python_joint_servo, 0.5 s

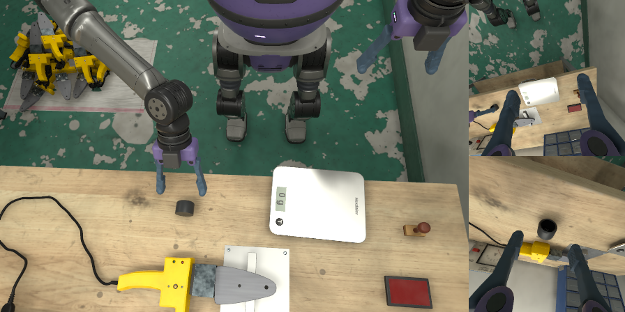R joints 86 35 -104 87 -125 56 -112, 649 -199 84, 56 0 -83, 0 100 0, 80. L joints 109 42 -92 101 106 -98 59, 471 205 298, 0 0 -100, 0 100 0, 100. Torso joints 286. Camera 836 -24 761, -37 -8 -93, -6 100 -6
right.servo_j([1.505, 0.605, -1.820, 1.518, -2.183, 0.976, -1.963])
right.gripper.move(0.080)
left.servo_j([1.903, 0.739, -1.601, 1.760, 1.850, -1.712, 1.038])
left.gripper.move(0.100)
torso.move(0.286)

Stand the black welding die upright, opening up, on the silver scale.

right.servo_j([1.494, 0.606, -1.825, 1.520, -2.220, 0.964, -1.940])
right.gripper.move(0.077)
